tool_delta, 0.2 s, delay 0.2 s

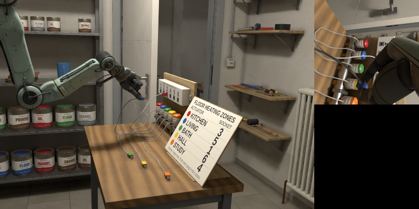R -78 274 1471, 67 74 1, 4 -5 100, 4, tips 19 38 148, 22 69 150, 9 54 76, -14 52 68. Base. Camera 504, 1 21 98, 100 -3 0

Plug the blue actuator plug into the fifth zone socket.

R448539521479501476496t502517495i502484494m500500500r500499500 B500500500
